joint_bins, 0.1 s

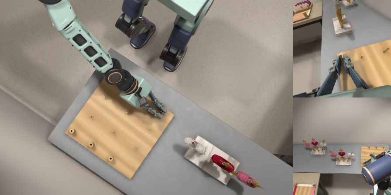R joints 35 72 45 121 13 6 64, 398 245 812, 0 71 -71, 100 0 1, 11. Torso joints 410. Base. Camera 516 261 2158, -10 -6 -99, -57 82 0

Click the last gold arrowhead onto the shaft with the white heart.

130 118 133 131 132 133 132 1 128 128 128 128
